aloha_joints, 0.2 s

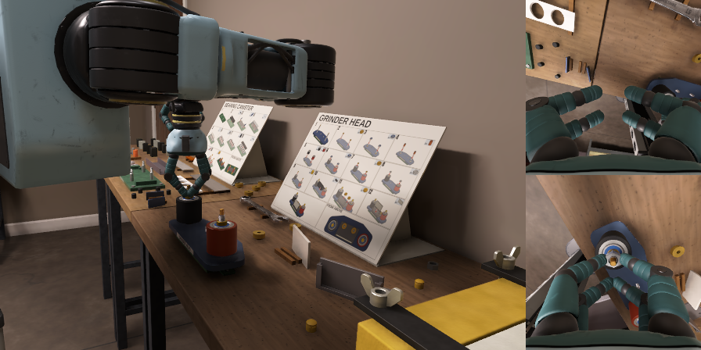R joints 87 3 -93 102 -94 87 -45, 328 83 111, 0 0 -100, 81 -59 0, 13, tips 18 -15 130, 19 15 131, -19 5 128, -19 -6 128. L joints 106 66 -96 116 -80 94 -39, 422 261 205, 0 -1 -100, 2 -100 1, 24, tips 19 20 109, 19 -20 109, -19 -19 109, -19 20 109. Torso joints 735. Base. Camera -129 -654 334, 66 72 -21, 74 -67 3
[1.848, 1.152, -1.679, 2.022, -1.404, 1.647, -0.684, 0.21, 0.019, 0.020, 0.109, 0.019, -0.020, 0.109, -0.019, -0.019, 0.109, -0.019, 0.020, 0.109, 1.526, 0.054, -1.630, 1.783, -1.635, 1.521, -0.779, 0.12, 0.018, -0.015, 0.130, 0.019, 0.015, 0.131, -0.019, 0.005, 0.128, -0.019, -0.006, 0.128, 0.735, 0.000, 0.000, 0.000]

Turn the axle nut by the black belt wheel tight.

[1.848, 1.152, -1.679, 2.022, -1.404, 1.646, -0.684, 0.21, 0.019, 0.020, 0.109, 0.019, -0.020, 0.109, -0.019, -0.019, 0.109, -0.019, 0.019, 0.109, 1.512, 0.019, -1.619, 1.763, -1.643, 1.533, -0.092, 0.00, 0.018, 0.000, 0.124, 0.019, -0.008, 0.120, -0.019, -0.008, 0.121, -0.019, 0.008, 0.121, 0.735, 0.000, 0.000, 0.000]
